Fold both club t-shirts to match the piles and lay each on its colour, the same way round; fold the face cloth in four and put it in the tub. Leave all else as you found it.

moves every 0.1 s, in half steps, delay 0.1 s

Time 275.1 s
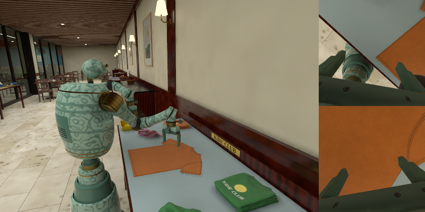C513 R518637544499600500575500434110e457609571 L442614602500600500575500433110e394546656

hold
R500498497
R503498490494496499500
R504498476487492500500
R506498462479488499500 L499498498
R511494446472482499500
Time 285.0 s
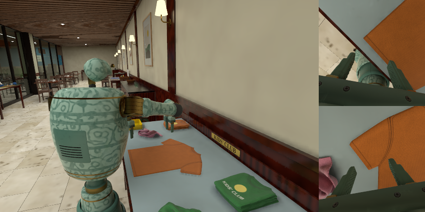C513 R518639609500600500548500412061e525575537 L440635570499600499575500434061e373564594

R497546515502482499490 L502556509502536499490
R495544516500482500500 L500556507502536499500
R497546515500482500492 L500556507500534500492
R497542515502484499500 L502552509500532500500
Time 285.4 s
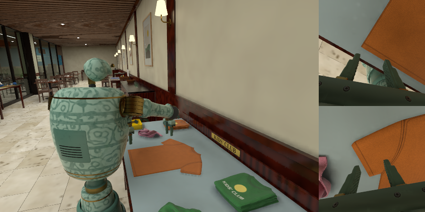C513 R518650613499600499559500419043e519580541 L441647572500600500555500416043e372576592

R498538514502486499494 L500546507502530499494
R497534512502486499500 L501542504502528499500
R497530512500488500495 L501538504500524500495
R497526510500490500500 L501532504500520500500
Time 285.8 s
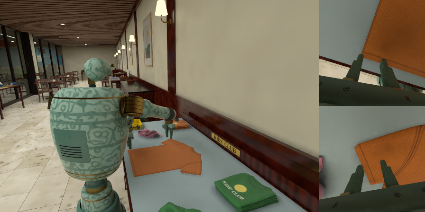C513 R517658616500600500567500426032e513584545 L441657574500600500536500407032e372584590

R498520507502492499500 L500526503500518500500
R500512503502494499500 L500514500
L500504500
L500500500502500499500
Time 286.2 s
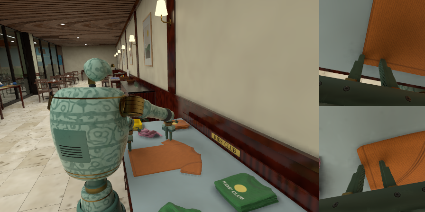C513 R517662617500600500571500430032e508586548 L441662575500600499526499404032e372588588

hold
L499498498
hold
R500500500 L500500500
R500502500 L500504500
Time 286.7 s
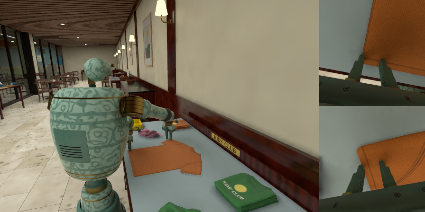C513 R517662617500600500571500430032e508586548 L441662575500600500526500403032e372588588

R499504498 L499506498
R499506498 L499506498
R500506500 L499504498
R500504500 L500504500
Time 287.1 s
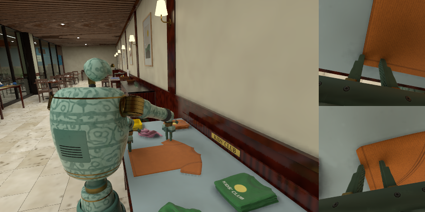C513 R517663617500600500571500430032e508586548 L441663575500600500526500404032e372588588

R497504500 L500504500
R499504498 L499506498
R500506500
hold
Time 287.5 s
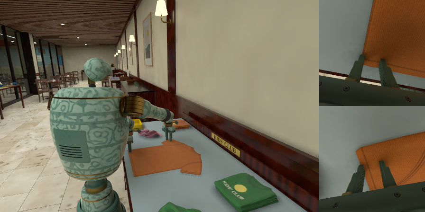C513 R517664617500600500571500430032e507587549 L441663575500600500526500404032e372589587

R500502500
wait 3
R500502500
R500504500 L500504500
R500504500500500500492 L499504498500500500492
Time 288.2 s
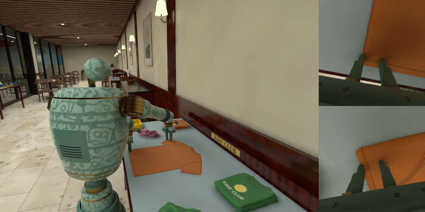C513 R517664617500600500571500430032e506587549 L441663575500600500526500404032e372589587

R502504499 L500504497
R503504498500500500490 L502504496500500500490
R504504495 L502504496
R505504494500500500493 L499504496501500502494
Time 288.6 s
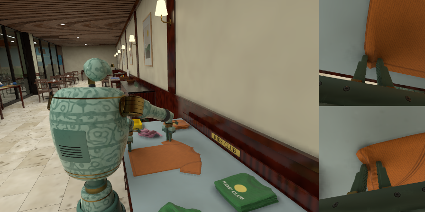C513 R517664617500600501571500430020e506587549 L442663574500600499526499404020e372589587

L501506494
R504506495497500500496 L501504494500500500495
R504506495
R504504495500500500497 L500504497500500500497
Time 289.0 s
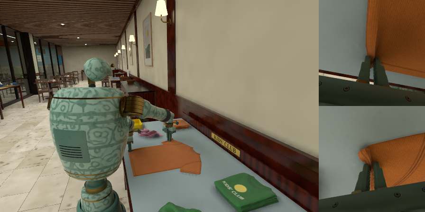C513 R518664616500600500571500430009e507587548 L442663573500600500526500403009e373589587

R505504494 L501506494
R505506494 L501504494
R505506494 L501504494
hold
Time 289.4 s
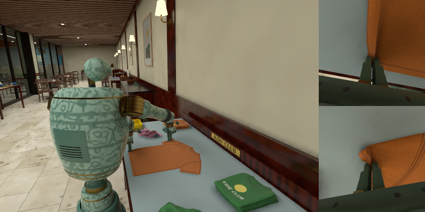C513 R518664616500600501571501430005e508587547 L442663572500600500526500403005e373589587

hold
hold
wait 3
R504490492500504500500 L500498497503500500500
R506472488501508502500 L499492496507500502500
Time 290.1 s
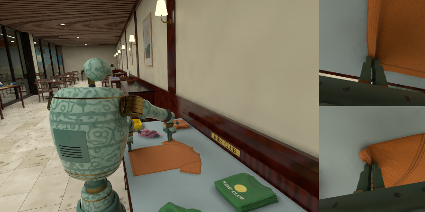C513 R518664616500600501571501430005e509587547 L442663572500600500526500403005e373589587

R506458485504510502500 L501486494510500503500
R504450482506512501500 L502482493510500503500
R504448476507514502500 L501482492510500503500
R505448471505516504500 L503482490512498503500
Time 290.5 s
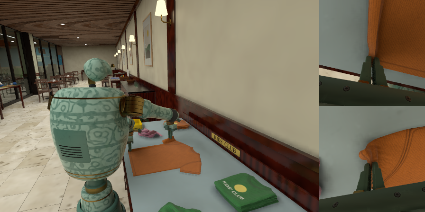C513 R520656612499600504565503424005e518585541 L442661571498600506526507404004e375587587

R509454465506518505500 L503482488514498505500
R509456460509520505500 L505484486514500505500
R514460449510524507500 L505484484512500503500
R515462441509526508500 L506486478512500503500
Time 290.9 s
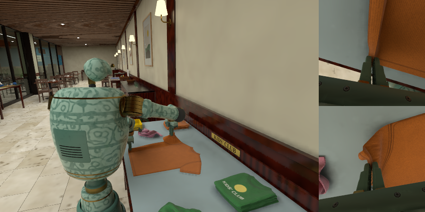C513 R522646605497599511554510416005e529581529 L443657568496599516526516405004e380583587

R517466431510526510500 L506488475514500505500
R520470424512528509500 L506490472514500505500
R521482423513528510500 L506492472514500505500
R520492424511528511500 L508496474514500505500
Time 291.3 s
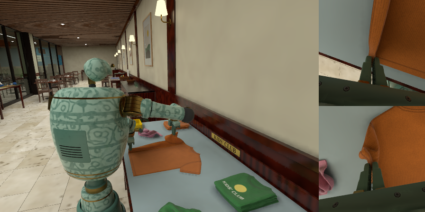C513 R526639590495598520536520409005e539576511 L444655563493596525526526407004e387580584

R519506427511526511500 L506500475515500503500
R519518430513526513500 L506504475515500503500e532508476
R517528431513526513500 L506508475514500505500e528520471
R517534434513524513500 L504510476514500505500e527522469
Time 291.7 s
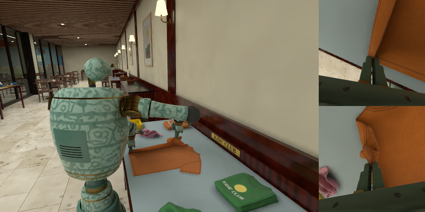C513 R530641575491595530515531406005e543570491 L446655558490593536525537410004e395580580

R516538439513522513500 L504510479515500503500e525518470
R514538446510520513500 L504510482512500503500e521520471
R511538456509520511500 L505510484511500504500e515526473
R511542461509518511500 L502512486510500503500e508532474
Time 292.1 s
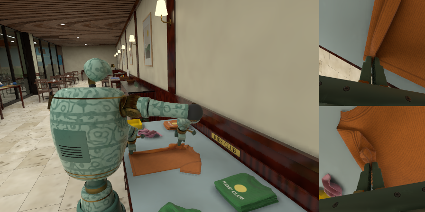C513 R533649563488591539497539408005e544564479 L447657554488589544524546414004e400584573

R509542465509514511500 L500514487508500501500e500538477
R508540471507514510500 L501512489508500501500e496540475
R504538476506512508500 L501512492507500502500e494540476
R504532482505510506500 L502510493507502502500e494532479
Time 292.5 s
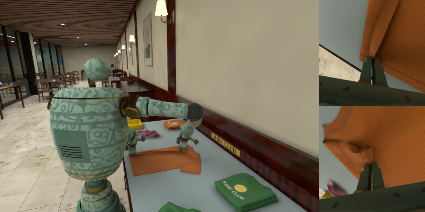C513 R535658556487588546484544411005e543563476 L447660551486586550523552417004e400592568

R503520490 Le496518488
hold
hold
hold
hold
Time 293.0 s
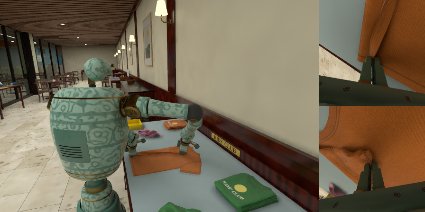C513 R535662554486587548480545413005e543564476 L448661551486585552522553418004e400596565

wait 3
R499498498497500500497 L499498498496500498500
R499498498496500498503 L499498498493500498503
R499498498493500498500 L499498498490500497500
R499498498490500497504 L500498497488500497504
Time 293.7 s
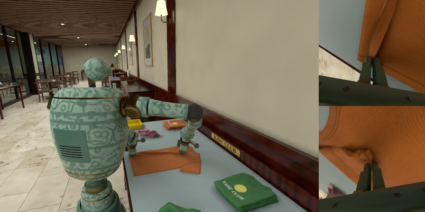C513 R535661554487588546480543412006e543564476 L448661551487586549523551417006e399596566

R499498496489500496500 L502498496486500495500
R498498494489502496505 L501498494486500495505
R498500494489502496500 L501498494485500497500
R498500494486500495500 L501498494484498495500
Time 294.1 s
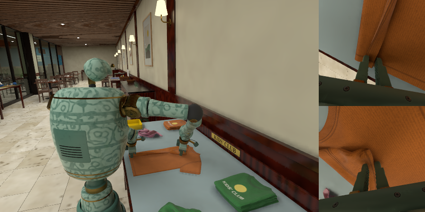C513 R535661553489592539481536409015e543564476 L448661550490591540524541412014e396597569

R497500492485500497500 L500500493484500495500
R495498491484500495500 L501500492482500496500
R496500488481500495500 L501502489481500495500
R497502487481500495503 L505502486480500493503
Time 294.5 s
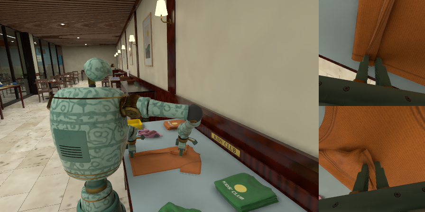C513 R535661552493596528482527405015e543565478 L448660548492596528525529408014e392598571

R498502484481500495500 L503502485481500495500
R495502481480500493500 L505502481481500495500
R493500475480500493500 L506502475481500495500
R491500469481500495500 L507500470481500495500
